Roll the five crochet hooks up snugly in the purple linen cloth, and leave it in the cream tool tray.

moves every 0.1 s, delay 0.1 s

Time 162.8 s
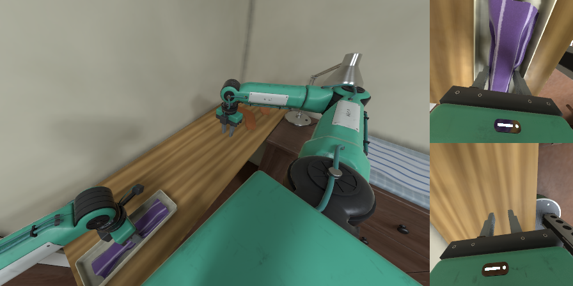C546 R515618382500600500578500437031e604561356 L432639282500600500579500438055e363589220 E457545

L505460495
L510457492
L514458488
L516464485e501475513
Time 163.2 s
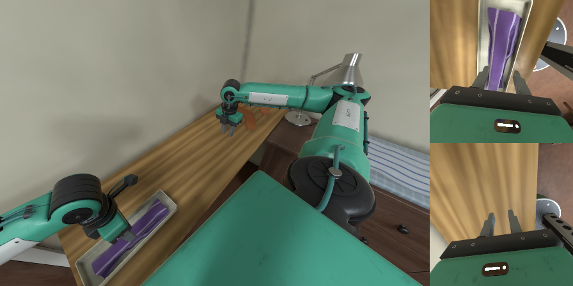C546 R515618382500600500578500437031e604561356 L435622280500600500579500438055e362581224 E457545

L518471484e499466512
L516478486e502471512
L513484488e501484508
L508491492
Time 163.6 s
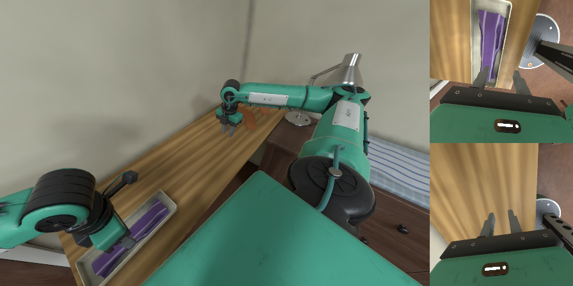C546 R515618382500600500578500437031e604561356 L443610274500600500579500438055e362569229 E457545

hold
hold
hold
hold
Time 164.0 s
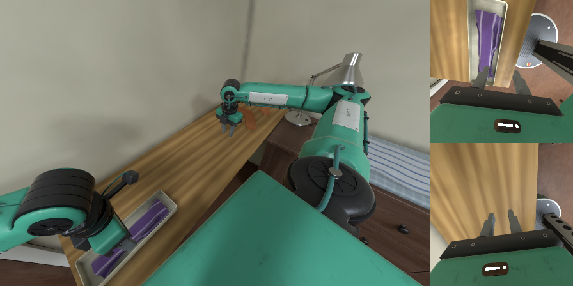C546 R515618382500600500578500437031e604561356 L444608273500600500579500438055e363566231 E457545

hold
hold
hold
hold
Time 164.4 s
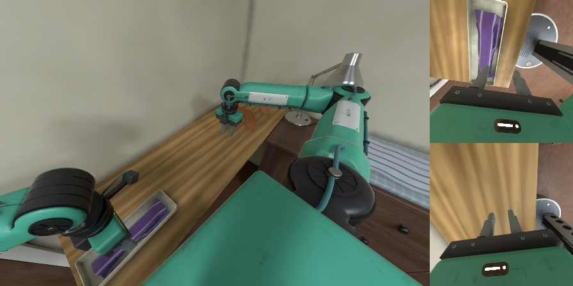C546 R515618382500600500578500437031e604561356 L444609273500600499579500438055e363567231 E457545

hold
hold
hold
hold
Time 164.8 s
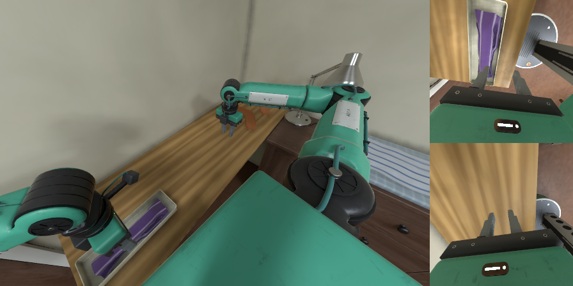C546 R515618382500600500578500437031e604561356 L444609273500600499579499438055e363567231 E457545

done
